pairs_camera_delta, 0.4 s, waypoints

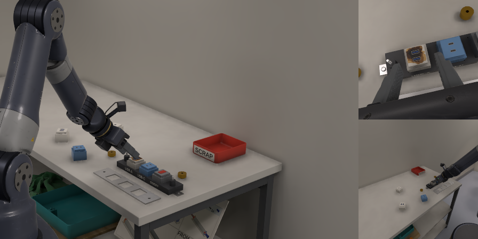R -151 98 1790, 52 56 64, 67 20 -72, 50. Base. Camera 772, 3 -94 -34

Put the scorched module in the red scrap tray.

position x=+19 y=+27 z=+30 rotation rx=+3.5 ry=+0.5 rz=+2.8 | base forward=+0 left=+0 turn_left=+0.0
